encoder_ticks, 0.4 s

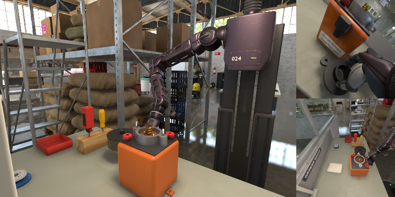R joints 14 71 -71 104 -7 -30 87, 342 -313 64, -1 0 -100, 100 6 -1, 42, tips 13 12 105, 21 68 105, 5 66 105, -9 36 47, -18 35 42. Torso joints 785. Base. Camera 907 103 409, -77 -61 -18, -62 79 0
2213,2855,1240,3234,1967,1706,3042,42,13,12,105,21,68,105,5,66,105,-9,36,47,-18,35,42,785,0,0,2048

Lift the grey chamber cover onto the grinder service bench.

2198,2804,1241,3158,1914,1733,3068,28,17,55,87,18,43,99,5,46,98,-9,36,46,-18,35,43,785,0,0,2048
